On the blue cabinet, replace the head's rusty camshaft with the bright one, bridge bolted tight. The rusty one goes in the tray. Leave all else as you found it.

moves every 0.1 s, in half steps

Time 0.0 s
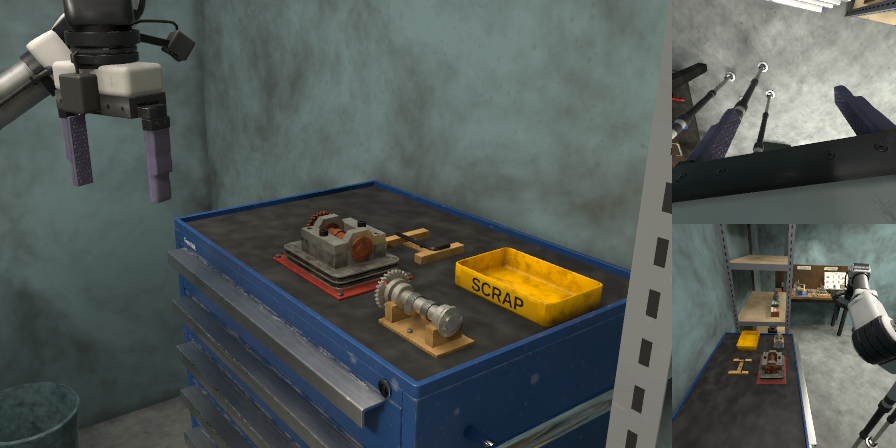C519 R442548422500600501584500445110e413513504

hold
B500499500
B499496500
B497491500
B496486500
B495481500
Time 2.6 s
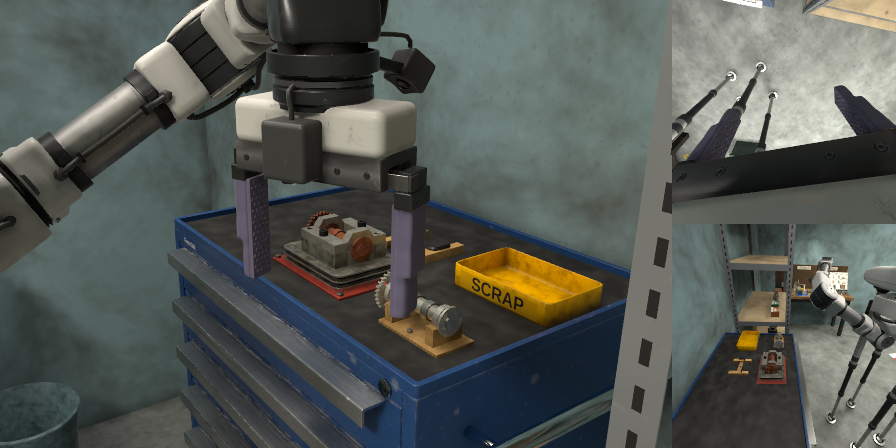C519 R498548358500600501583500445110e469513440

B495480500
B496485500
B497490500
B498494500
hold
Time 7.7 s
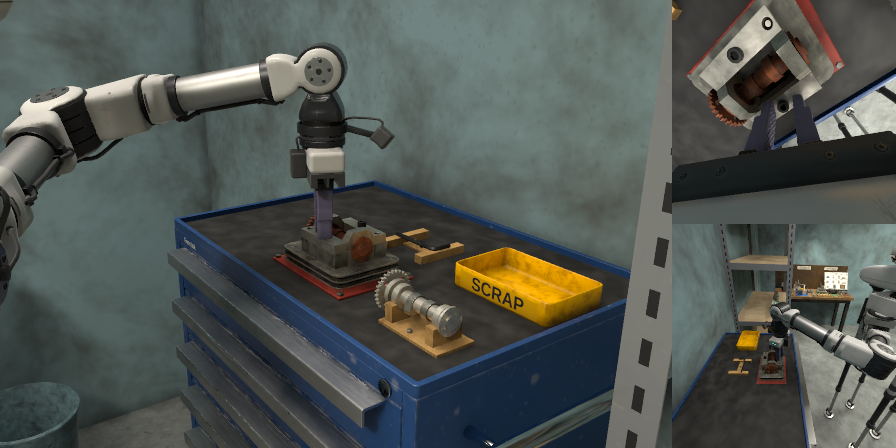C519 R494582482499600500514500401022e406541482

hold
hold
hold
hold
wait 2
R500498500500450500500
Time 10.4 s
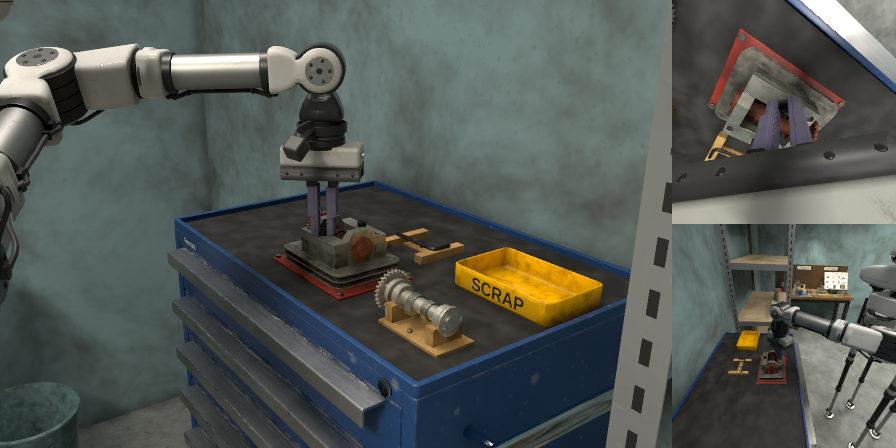C519 R494582482500600500400500506012e404528478

R498498500500380502500e500504502
R498498500500378502500
R498498500500378502510e501490496
R498498500500380502506
R498498500500396502500e500482492
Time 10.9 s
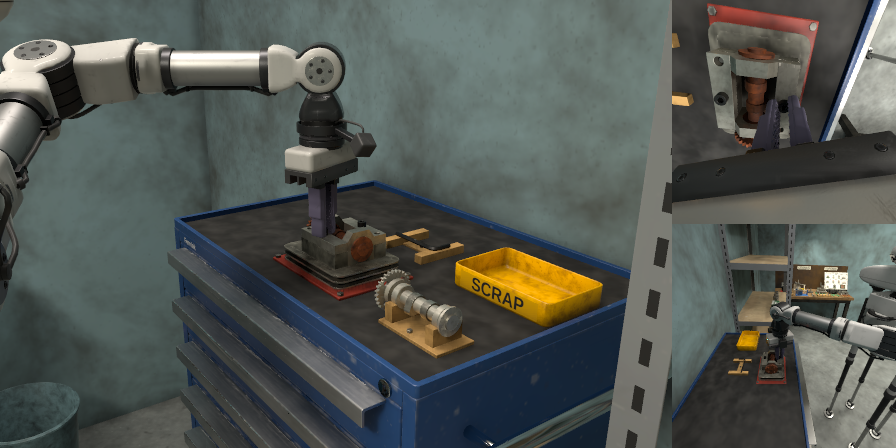C519 R494581482500600500442500419012e404526477

R498498500500478500500
R500500500500568500500
R502502500500612500500
R502500500500620500500
R500500498500622500500
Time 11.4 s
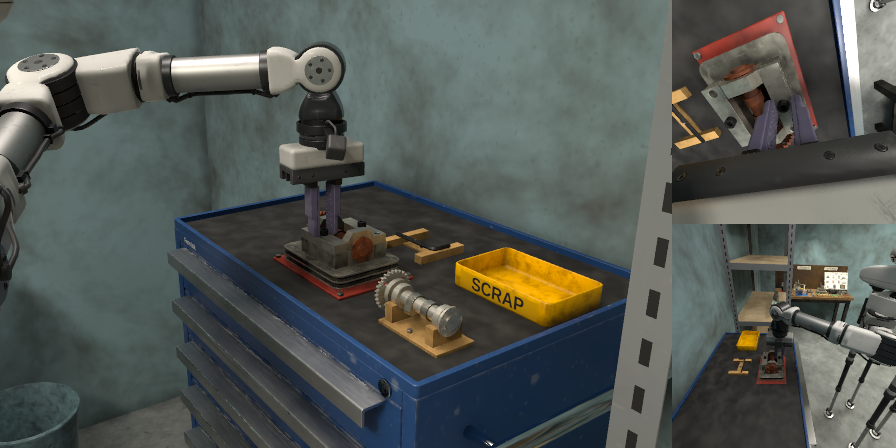C519 R494581482500600500406500465018e404530479

R500500500500622500500
R500502500500622500500
R500500500500620498500
R500500500500620498500e502532509
R500500500500620500500
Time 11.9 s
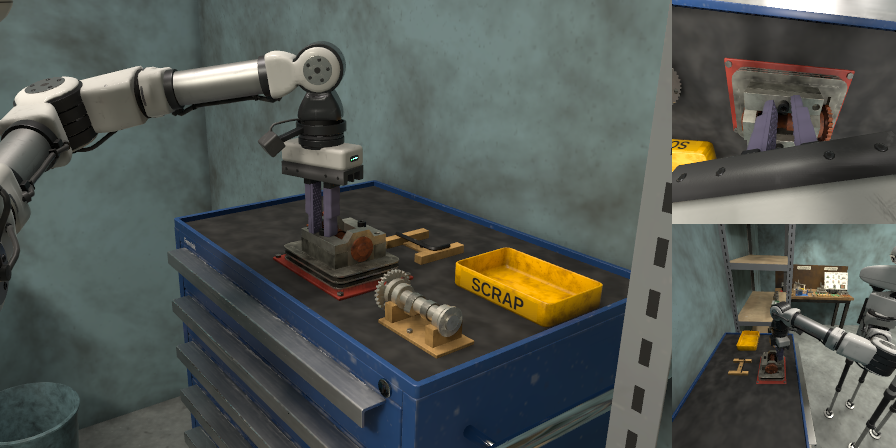C519 R494581482500600500428500570018e405538481

R500500500500622500500e502500500
R500500500500622500500
R498498500500620500500
R500500500500620498500e498498500
R502502500500622498500e496488497
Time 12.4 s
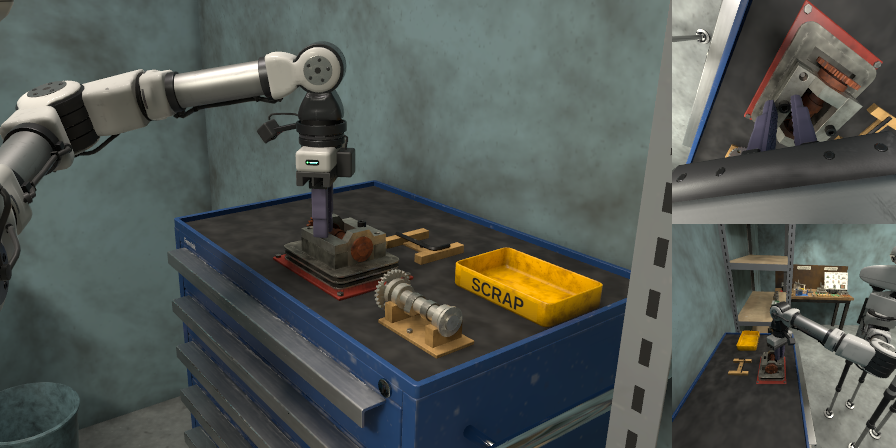C519 R494581482500600500532500595018e405539481

R500500500500622500500
R500500500500620500500e498500500
R500500500500620500500e498492498
R500500500500622500500
R500500500500622500500e502510502
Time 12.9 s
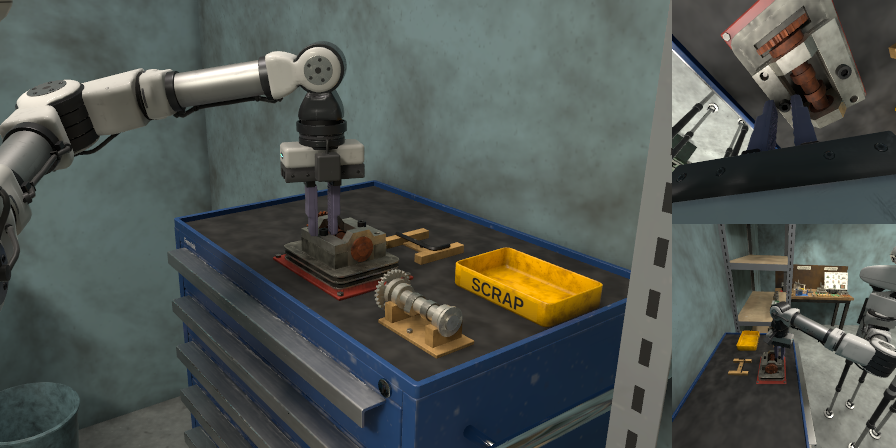C519 R494581482500600500599500512018e405539481

R500500500500620500500e496496499
R500500500500620500500
R500500500500622500500e502510502
R500500500498622498482e496490497
R500500500500620498500
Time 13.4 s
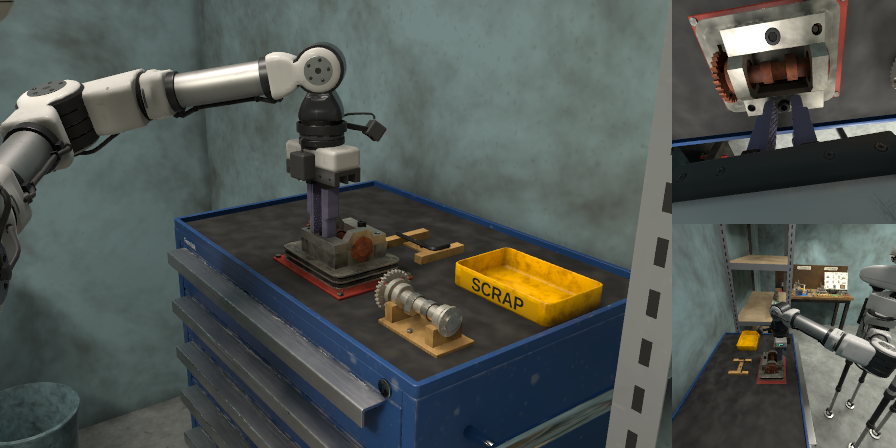C519 R494581482500600499563500422018e405539481

R500498500500604500500
R500500500500522500500
R500500500500432500500
R500500500500386500500
R500500500500378502500
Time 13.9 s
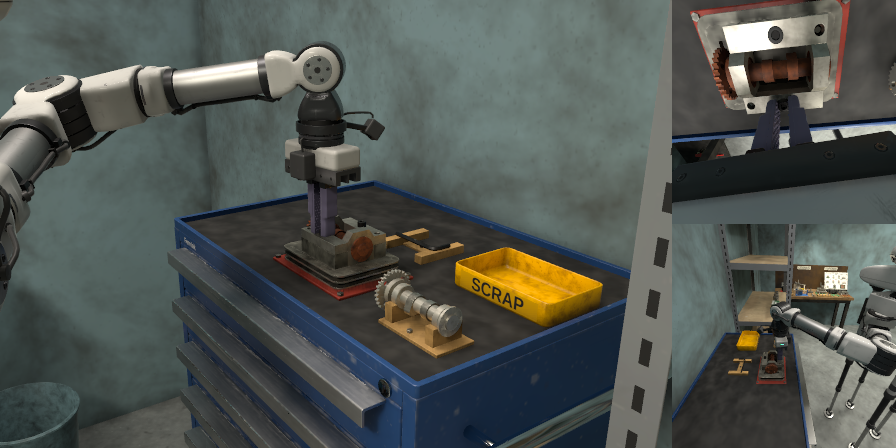C519 R494581482500600500574500433012e405538481

R500500502500378502500
R500500502500380502500e496464489
R500500502500380502500
R500500502500378502500
R498500502502378502500e495480493
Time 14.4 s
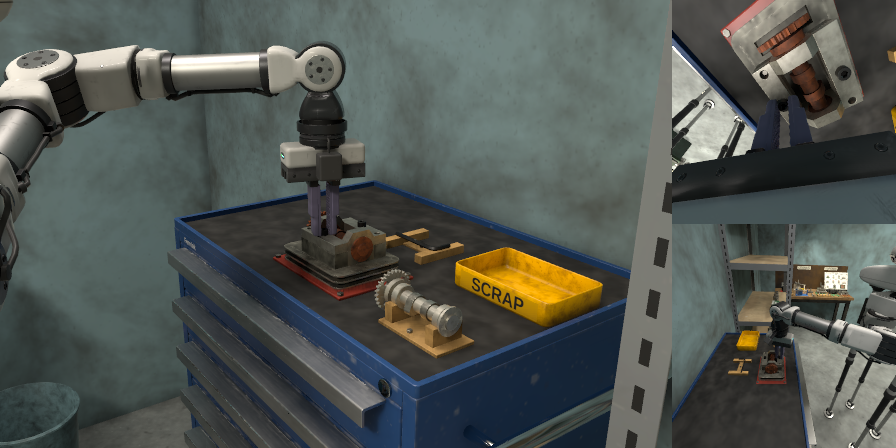C519 R494581482500600499593500537012e404529478

R498500502502378502500e498494498
R498500502500378502500
R498500502500380502500e498504502
R496500501500380502500
R496500501500378502500e500506502
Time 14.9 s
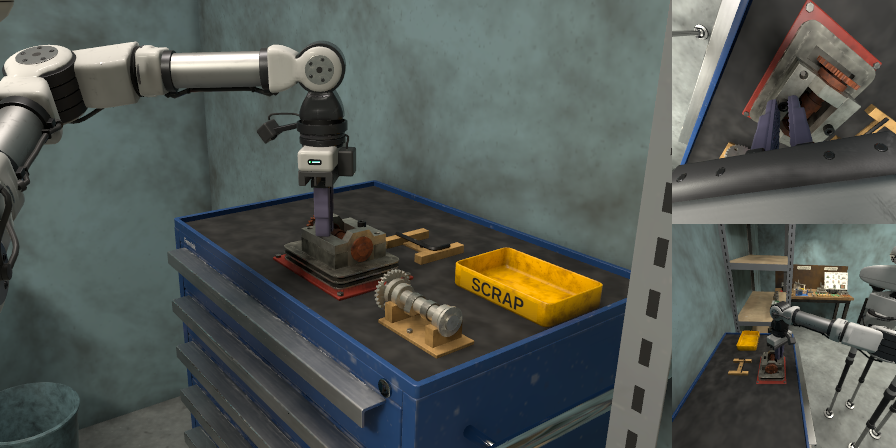C519 R495581482501600500507500600012e404528478

R496500499500378502500e500502500
R496500499498380502500e502504502
R496500499498380502500e500502502
R496500499498378502500e500498500
R496500499498378502500e502504500
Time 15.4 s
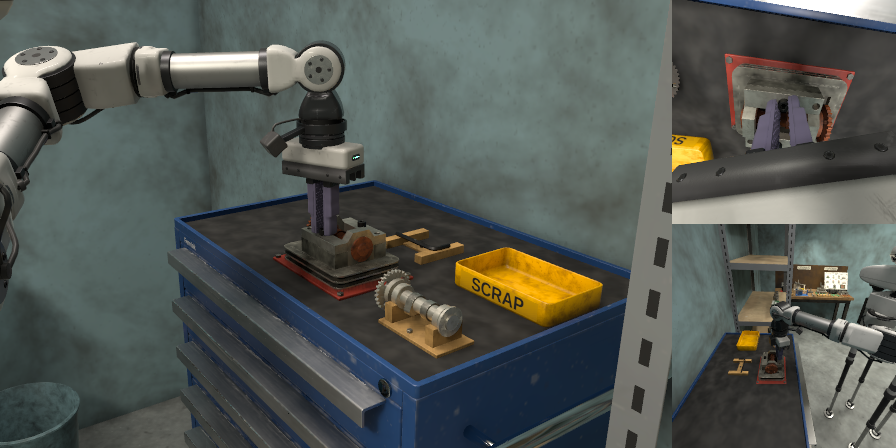C519 R494581483501600500413500549012e404528478

R496500497498380502500
R496500497498380502500e502502500
R498500498500380502500e502504502
R498500498498380502500e504500501
R498500498498378502500e502502500
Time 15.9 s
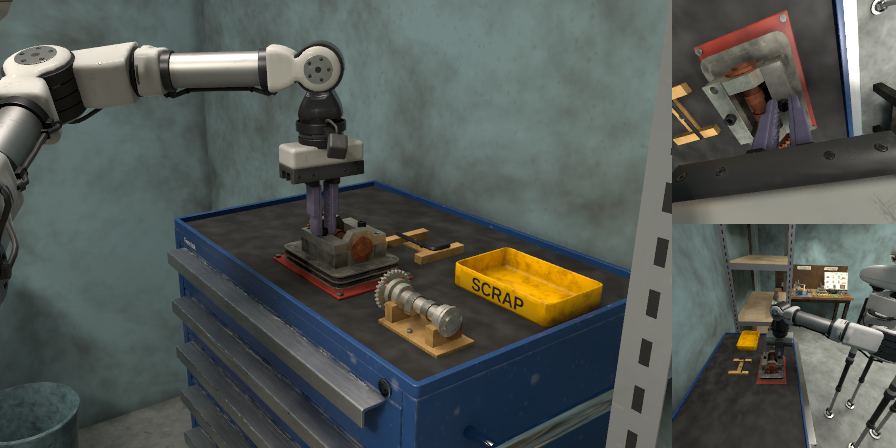C519 R494581483500600500418500443012e404528478

R498500498498378502500
R498500498500388502510
R500500498500430502506
R500500500498474502500
hold
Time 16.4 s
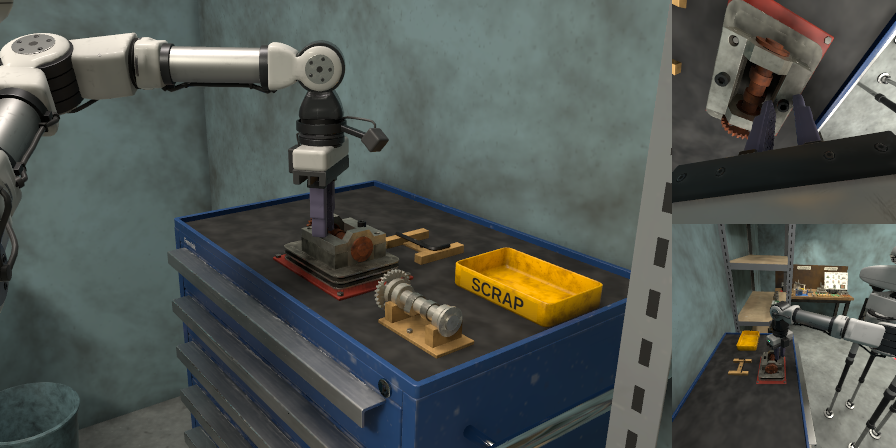C519 R494581482500600499470499405022e404524476

R500500500500500500500
hold
hold
hold
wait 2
R500500500500550500500e500520508
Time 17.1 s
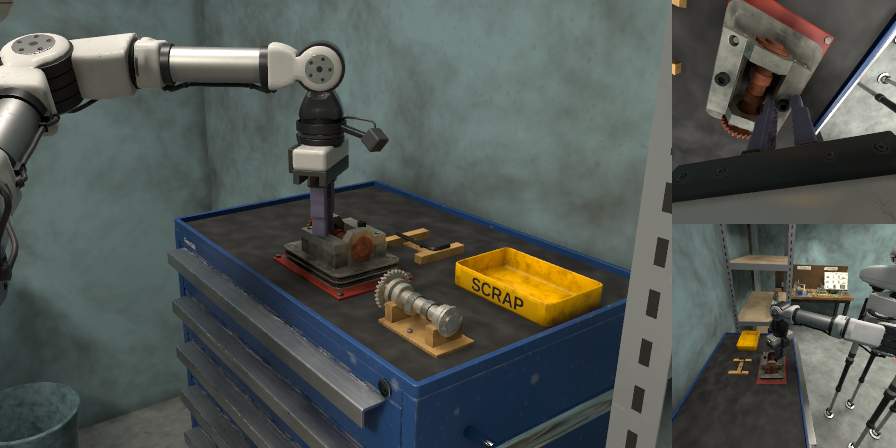C519 R494581482500600500466500406018e404524476

R500500500500598500500
R500500500500618500500
R500500500500620498500
R500500500500620498500
R500502500500620500500
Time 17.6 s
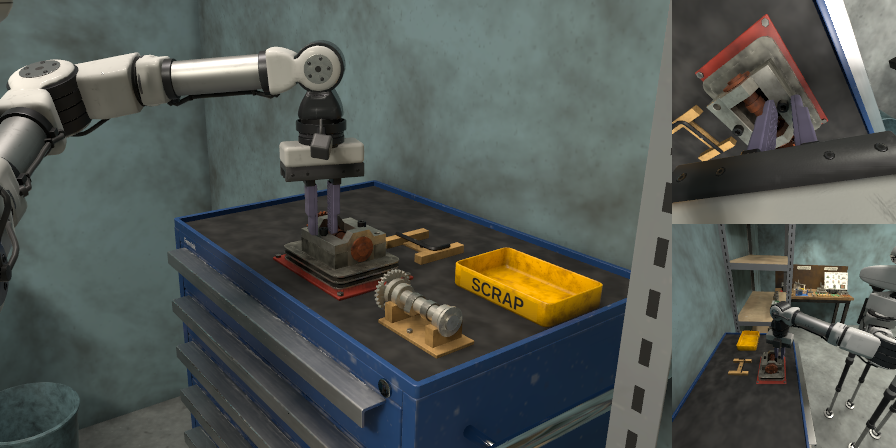C519 R494581482500600500401500487018e404532479

R500500500500620500500e504536511
R500500500500620498500
R500500500500620498500
R500500500500620500500e502504500
R500500500500620500500e500492498
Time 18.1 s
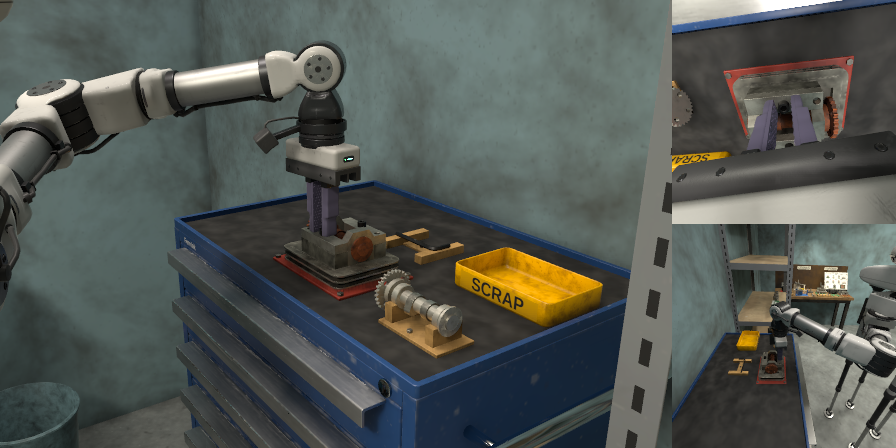C519 R494581482500600499444500583018e405539481

R500500500500620498500
R500500500500620498500e498506502
R500502500500620500500e498492498
R500500500500620500500
R500498500500620498500e500506502
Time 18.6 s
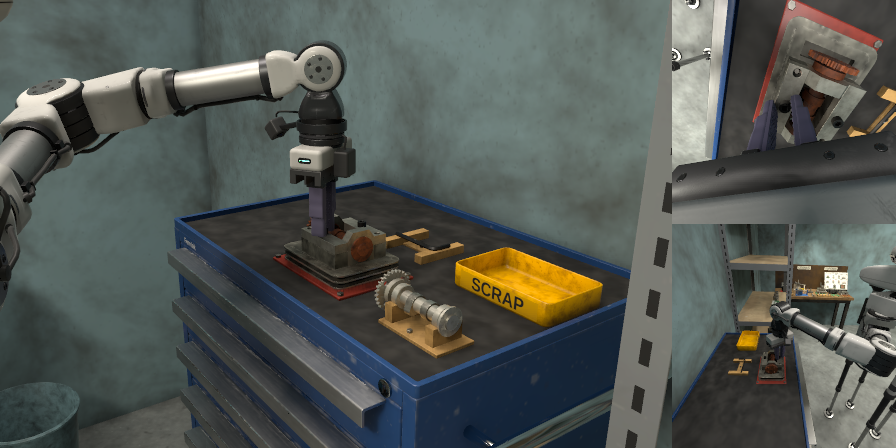C519 R494581482500600499550501587018e405539481

R500500500500620498500e496496499
R500500500500618500500
R500500500500618500500
R500500500500620498500e500492498
R500502500500620498500
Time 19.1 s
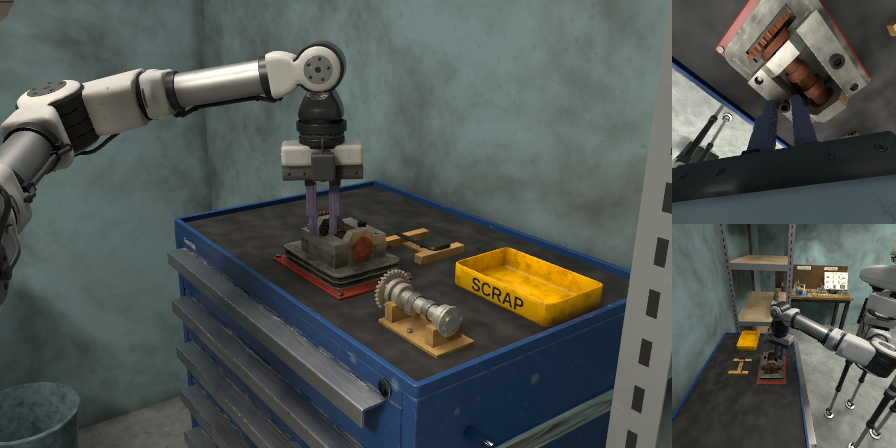C519 R494581482500600500600500494018e405539481

R500500500500620500500
R500500500500620500500e504494499
R500500500500620500482e495486497
R498498500500620498500
R500500500500604498500
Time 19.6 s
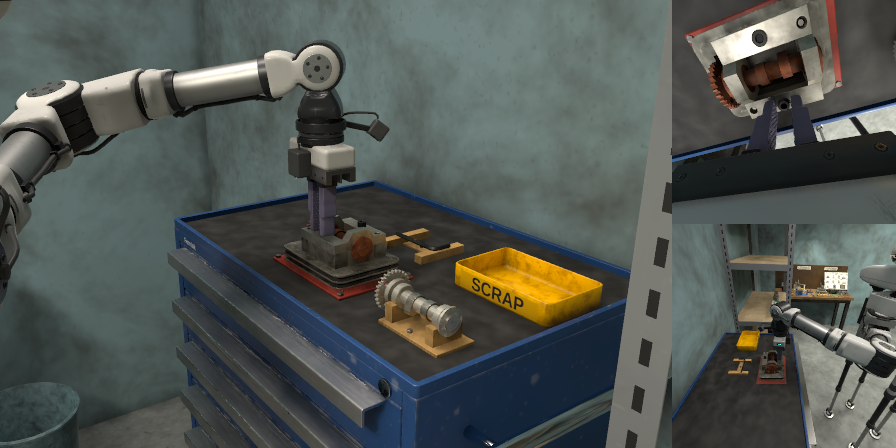C519 R494581482500600499540499408017e405539481

R502502500500520500500
R500500500500432502500
R500500500500388502500
R500500500500378500500
R500500502500378500500
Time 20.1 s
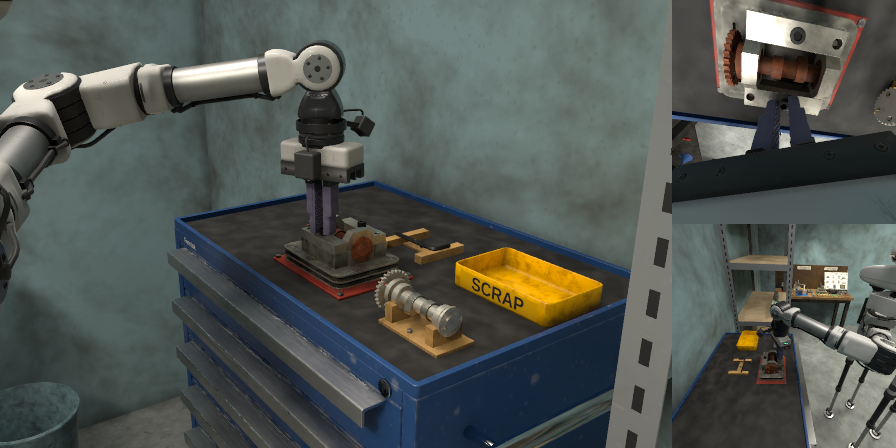C519 R494581482500600499590499455012e405537481

R500500502500380502500
R500500502500378502500e498466489
R500500502500378502500
R498500502500378502500
R498500502500380502500e501490496
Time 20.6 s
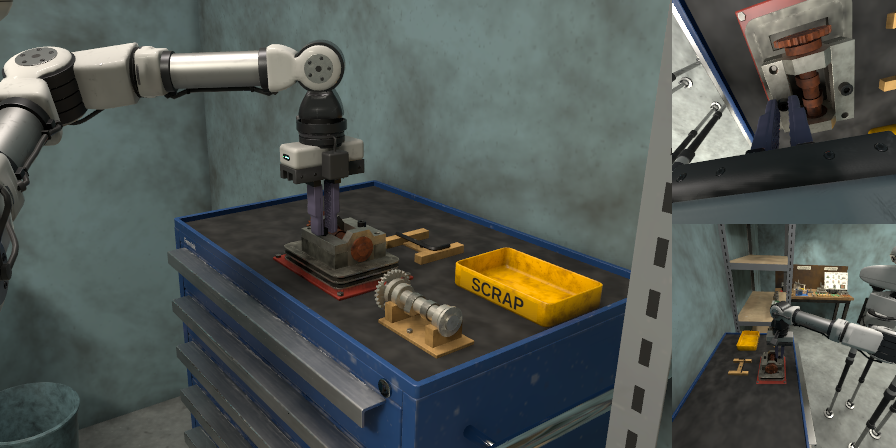C519 R495581482501600500579500561012e404528478

R498500502499380504500
R496500501499378504500e502506502
R496500501500378502500
R496500501500380502500e500504502
R496500499500380502500e500506502
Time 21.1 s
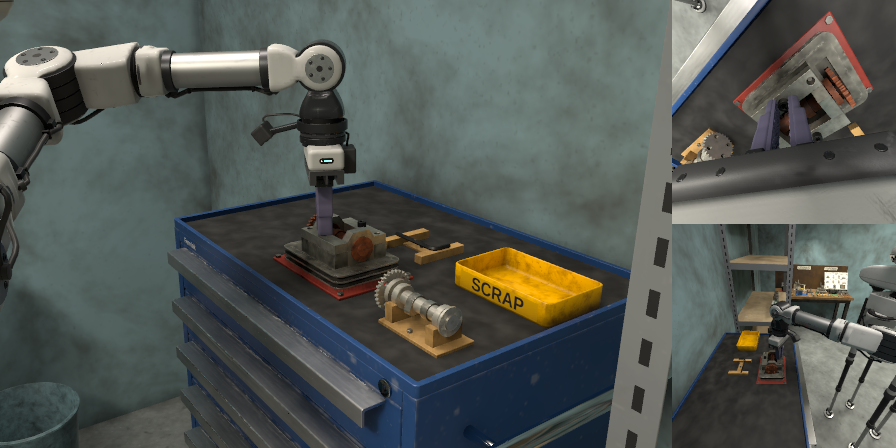C519 R495581482500600500479500598012e404528478

R496500499498378502500
R496500499498378502500e500500500
R496500499500380502500
R496500497498380502500e502506502
R496500497498378502500e502506502
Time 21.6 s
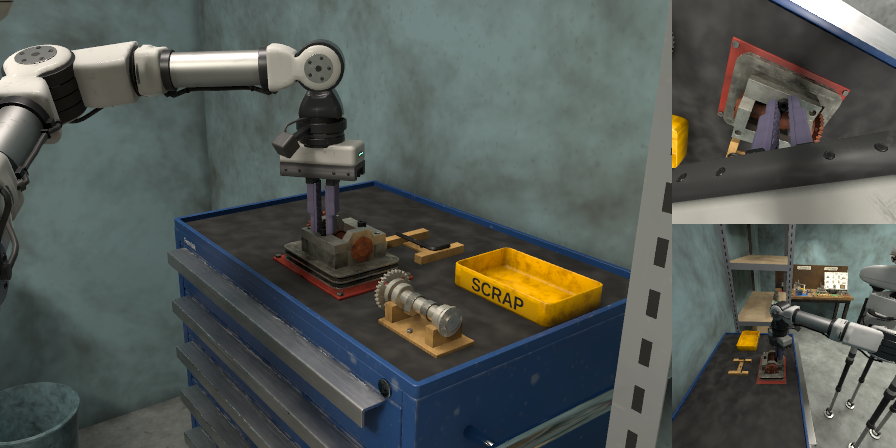C519 R494581483501600500403501523012e404528478

R496500497498378502500e502506502
R496500497498380502500e502502500
R498500498498380502500
R498500498498380502510e502500500
R498500498500380502506e504504503
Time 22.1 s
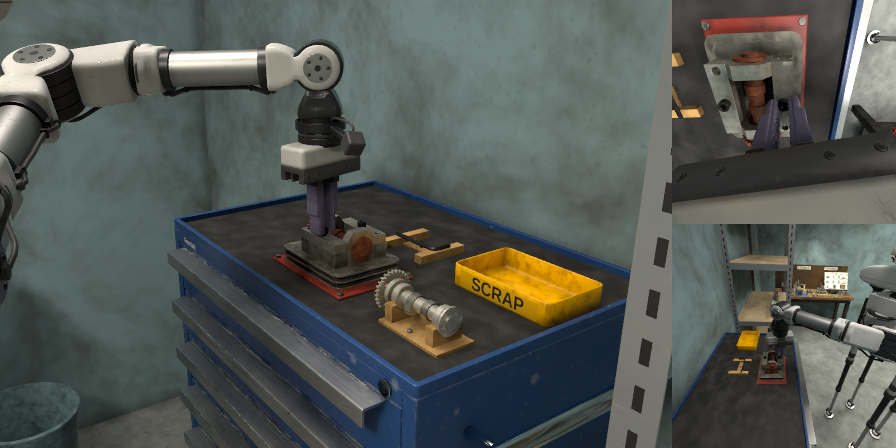C519 R494581483501600500437500422015e403527478

R500500498498396502500
R500500498498478502500
R500500500500568500500
R500500500500612500500
R500500500500620500500
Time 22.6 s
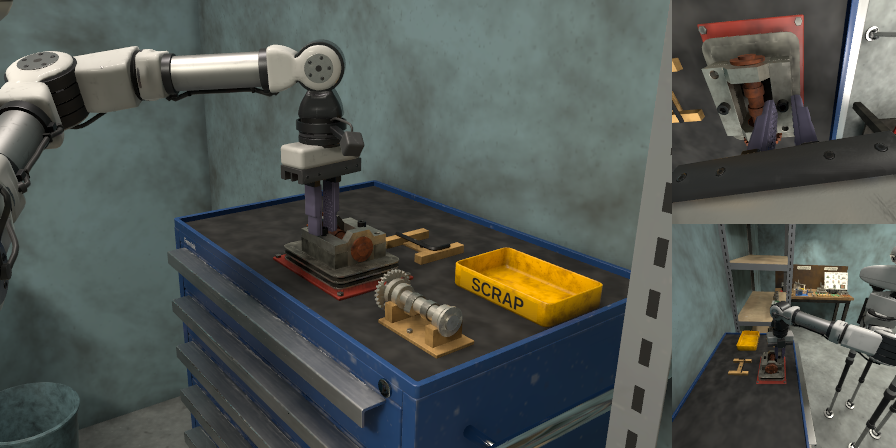C519 R494581482500600499419499441018e404530479

R500500500500622498500
R500500500500622498500e504536511
R500500500500620500500
R500500500500620500500
R500500500500622498500
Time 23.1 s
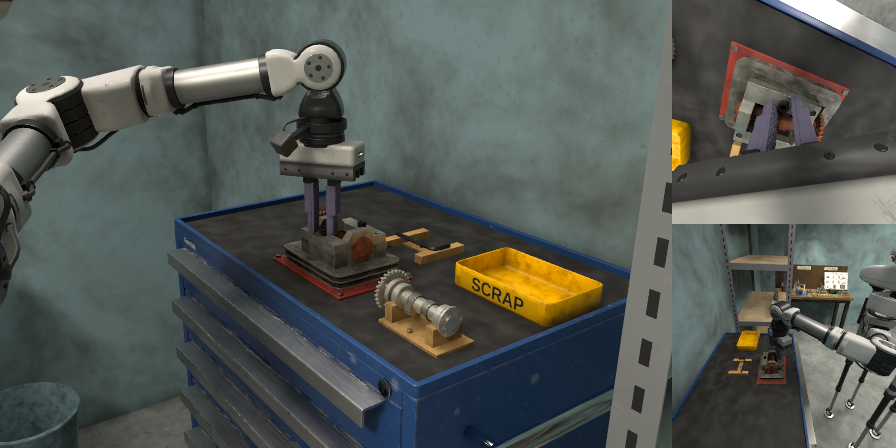C519 R494580482500600499412500548018e405538481

R500500500500622498500e500500500
R500502500500620500500
R500500500500620500500
R500500500500622498500e500492498
R500500500500622498500
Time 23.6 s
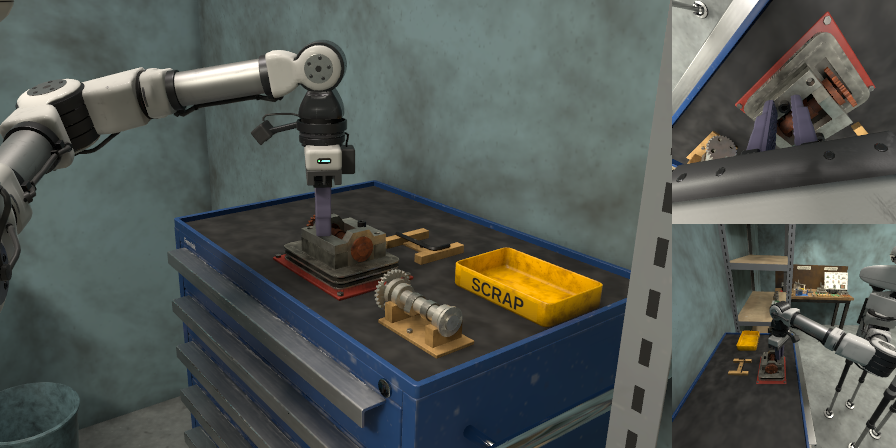C519 R494581483500600500505500600018e405539481

R500498500500620498500
R500500500500620500500e502494498
R500502500500620500500
R500500500500622498500e500508502
R500500500500622498500e498496500
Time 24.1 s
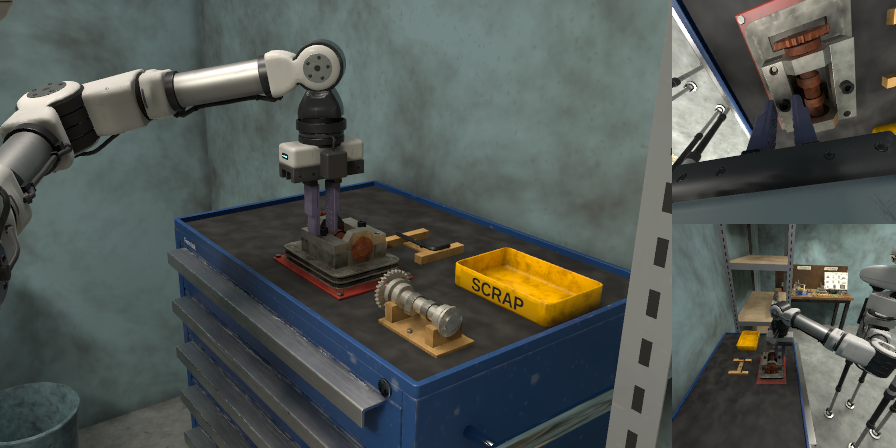C519 R494581482500600500592500539018e405540481

R500500500500620500500e498488498
R500500500500620500500
R500500500500622500500e502502500
R500500500500622500500e498492498
R500500500500620498500
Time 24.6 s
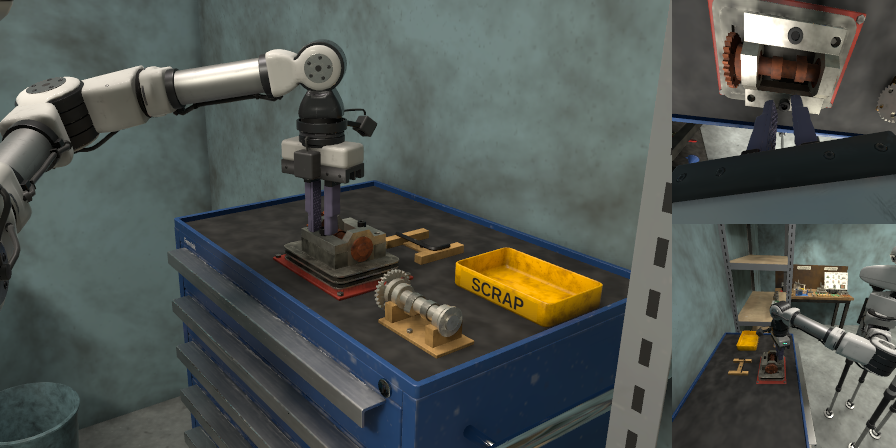C519 R494581482500600500575500434018e405538481

R500500500500620498500
R500500500500614500482
R500500500500572500500
R500500500500526500500
hold
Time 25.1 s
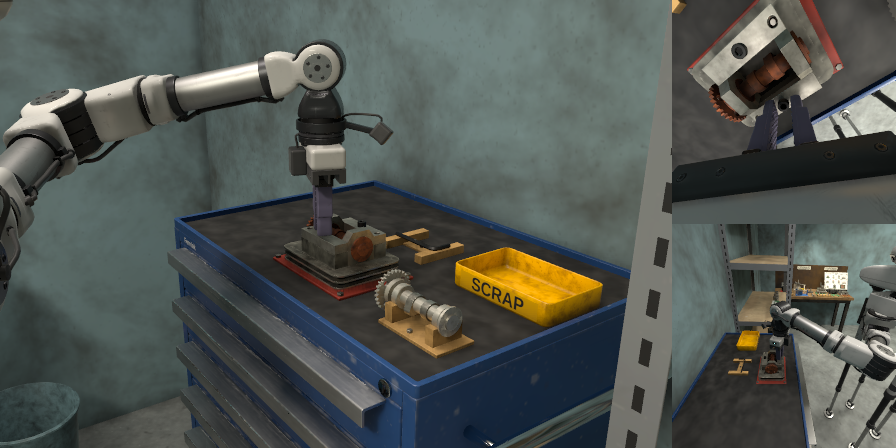C519 R494581482500600500519500402013e406542482

hold
hold
hold
hold
R500500500500450500500
R500500500500400500500
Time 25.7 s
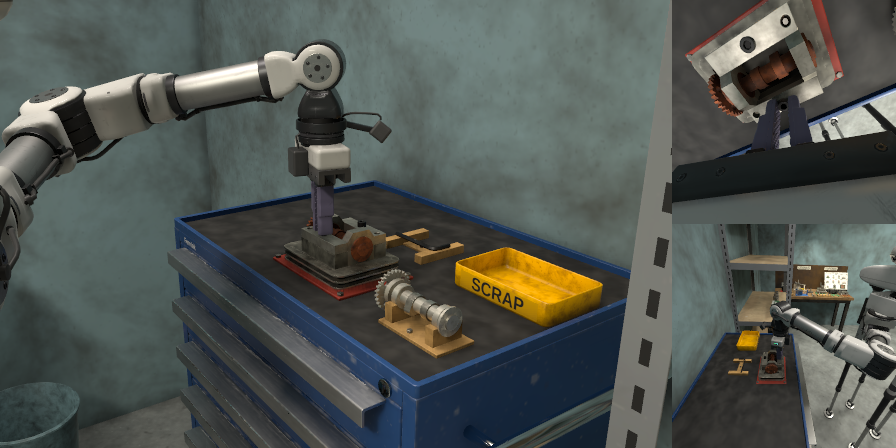C519 R494580482500600500543500410012e406541482

R500500500500382502500
R500500500500382502500
R500500502500380502500
R500500502500380502500
R500500502500380502500
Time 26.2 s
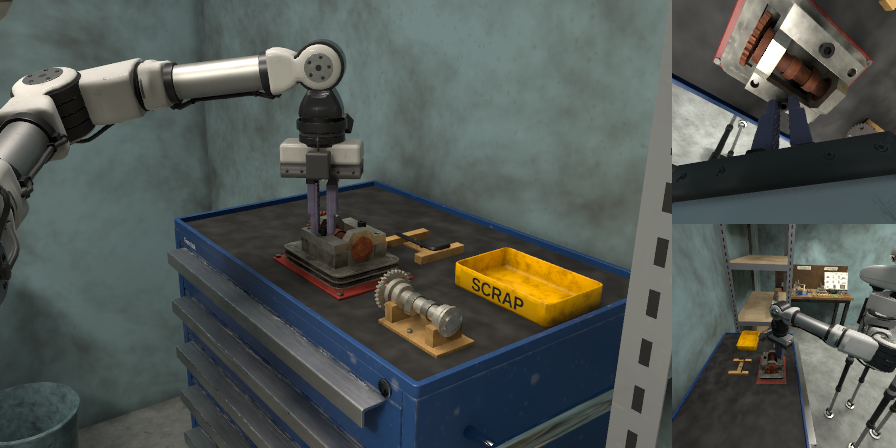C519 R494580482500600499600500497012e405535480

R500500502502380502500e496460487
R498500502502380502500
R498500502500380502500e498474491
R498500502500380502500e498494498
R496500501500380502500e498494498
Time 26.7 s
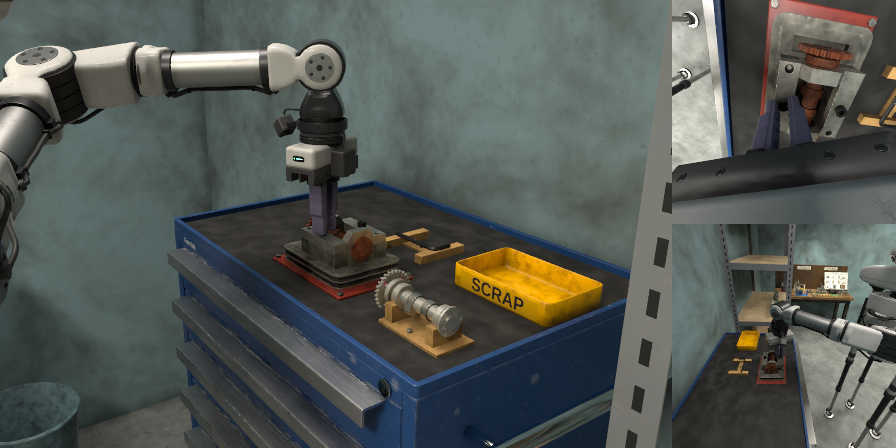C519 R495580482500600500547500588012e404528478

R496500501500380502500e500506502
R496500501500380502500
R496500499500380502500e502506502
R496500499498380502500e502506502
R496500499498380502500e500494498
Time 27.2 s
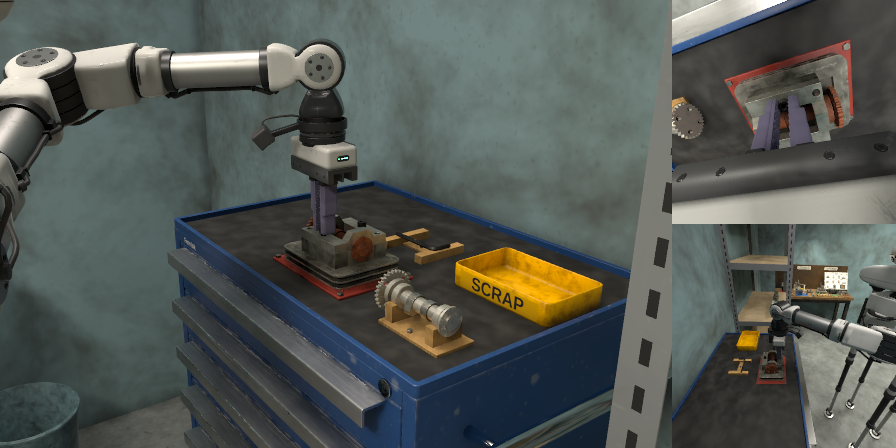C519 R495580483501600500441500581012e404528478

R496500499498380502500e500500500
R496500499500380502500
R496500497498380502500e502506502
R496500497498380502500e502506502
R498500498498380502500e502506502
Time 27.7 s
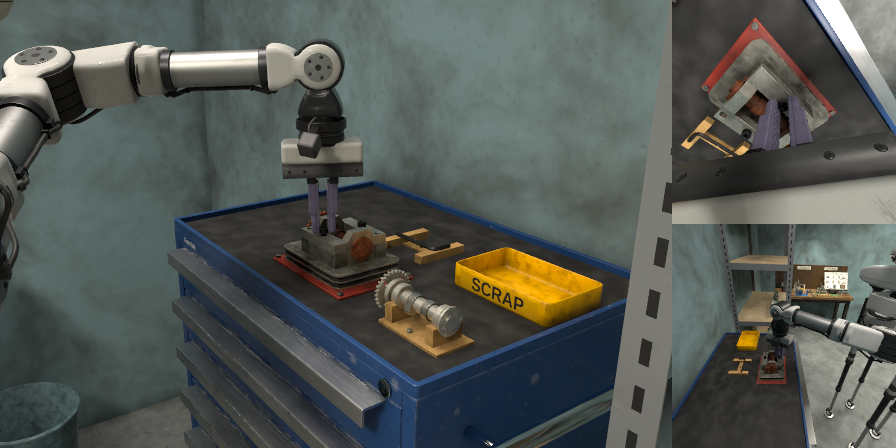C519 R494580483501600500401501483012e404528478

R498500498500380502500e502502500
R498500498498380502510
R498500498498380502506
R500500498498396502500
R500500498500480502500
